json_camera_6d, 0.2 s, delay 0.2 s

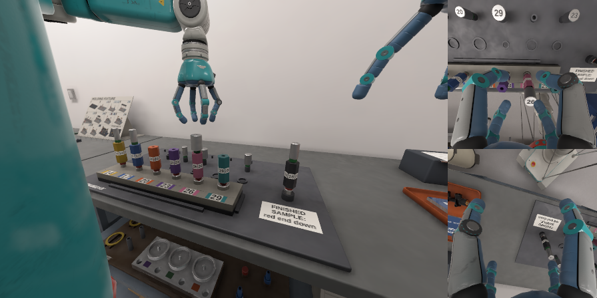R 231 -62 148, 0 95 30, -64 -23 73, 126, tips 0 -73 123, 72 0 123, 0 72 123, -72 0 123. L -64 -78 376, 0 96 29, 90 -13 42, 57, tips 0 35 123, 34 0 123, 0 -35 123, -35 0 123. Base. Head 50 18. Camera 1080, 0 -95 -30
{"right": {"position": [0.231, -0.062, 0.148], "rotation": [-0.766, 0.193, -0.613, -0.643, -0.231, 0.730], "gripper": 0.126, "thumb": [0.000, -0.073, 0.123], "index": [0.072, 0.000, 0.123], "middle": [0.000, 0.072, 0.123], "ring": [-0.072, 0.000, 0.123]}, "left": {"position": [-0.064, -0.078, 0.376], "rotation": [-0.436, -0.256, 0.863, 0.900, -0.129, 0.417], "gripper": 0.057, "thumb": [0.000, 0.035, 0.123], "index": [0.034, 0.000, 0.123], "middle": [0.000, -0.035, 0.123], "ring": [-0.035, 0.000, 0.123]}, "base": [0.000, 0.000, 0.000], "head": [0.872, 0.306]}

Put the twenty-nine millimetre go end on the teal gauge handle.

{"right": {"position": [0.231, -0.062, 0.148], "rotation": [-0.766, 0.193, -0.613, -0.643, -0.231, 0.730], "gripper": 0.126, "thumb": [0.000, -0.073, 0.123], "index": [0.072, 0.000, 0.123], "middle": [0.000, 0.072, 0.123], "ring": [-0.072, 0.000, 0.123]}, "left": {"position": [-0.069, -0.050, 0.473], "rotation": [-0.428, -0.259, 0.866, 0.904, -0.126, 0.409], "gripper": 0.056, "thumb": [0.000, 0.035, 0.123], "index": [0.035, 0.000, 0.124], "middle": [0.000, -0.035, 0.123], "ring": [-0.035, 0.000, 0.123]}, "base": [0.000, 0.000, 0.000], "head": [0.872, 0.306]}
